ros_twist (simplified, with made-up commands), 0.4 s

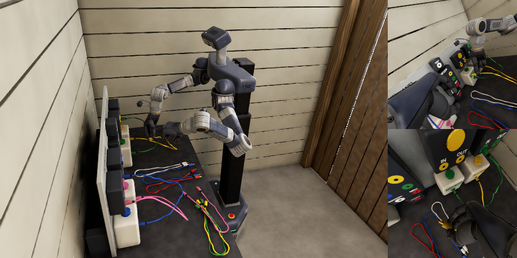R 474 209 216, -8 61 -79, 45 -68 -57, 8, tips 14 36 124, 23 60 125, 5 58 125, -10 42 56, -22 42 51. L 409 429 334, 13 -33 -94, -76 58 -31, 23, tips 15 -28 124, 24 -66 125, 6 -66 125, -9 -40 66, -21 -39 59. Base. Camera 580 1482 1014, -22 -83 -51, -97 25 2

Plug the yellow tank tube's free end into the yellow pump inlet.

right_twist: {linear: {x: 0.062, y: -0.066, z: 0.031}, angular: {x: 0.31, y: 0.10, z: -0.61}}
right_gripper: {position: 0.000}
right_thumb: {thumb_x: 0.000, thumb_y: 0.000, thumb_z: 0.000}
right_index: {index_x: 0.000, index_y: 0.000, index_z: 0.000}
right_middle: {middle_x: 0.000, middle_y: 0.000, middle_z: 0.000}
right_ring: {ring_x: 0.000, ring_y: 0.000, ring_z: 0.000}
right_little: {little_x: 0.000, little_y: 0.000, little_z: 0.000}
left_twist: {linear: {x: 0.000, y: 0.000, z: 0.000}, angular: {x: 0.00, y: 0.00, z: 0.00}}
left_gripper: {position: 0.023}
left_thumb: {thumb_x: 0.000, thumb_y: 0.000, thumb_z: 0.000}
left_index: {index_x: 0.000, index_y: 0.000, index_z: 0.000}
left_middle: {middle_x: 0.000, middle_y: 0.000, middle_z: 0.000}
left_ring: {ring_x: 0.000, ring_y: 0.000, ring_z: 0.000}
left_little: {little_x: 0.000, little_y: 0.000, little_z: 0.000}
cmd_vel: {linear: {x: 0.000, y: 0.000}, angular: {z: 0.000}}
